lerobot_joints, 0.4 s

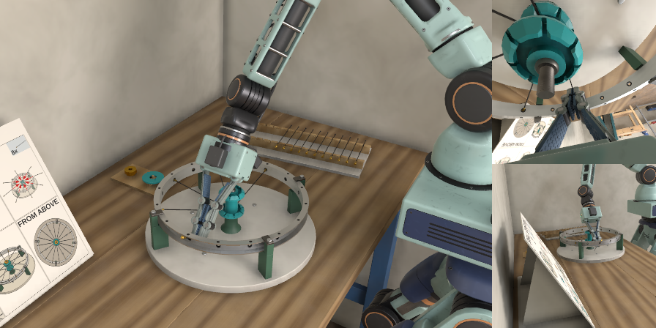R joints 13 47 30 118 48 20 -127, 440 260 76, 0 60 -80, -100 0 0, 0. Torso joints 357. Base. Camera -59 972 752, 42 -75 -51, -86 -51 3
{"j1.pos": 12.7, "j2.pos": 46.9, "j3.pos": 30.0, "j4.pos": 117.6, "j5.pos": 47.7, "j6.pos": 20.5, "j7.pos": -127.2, "grip.pos": 0, "t1.pos": 357.5, "forward.pos": 0.0, "left.pos": 0.0, "turn_left.pos": 0.0}

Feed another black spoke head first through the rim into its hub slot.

{"j1.pos": -9.3, "j2.pos": 38.4, "j3.pos": 12.3, "j4.pos": 115.4, "j5.pos": 38.1, "j6.pos": 24.1, "j7.pos": -105.9, "grip.pos": 0, "t1.pos": 357.4, "forward.pos": 0.0, "left.pos": 0.0, "turn_left.pos": 0.0}
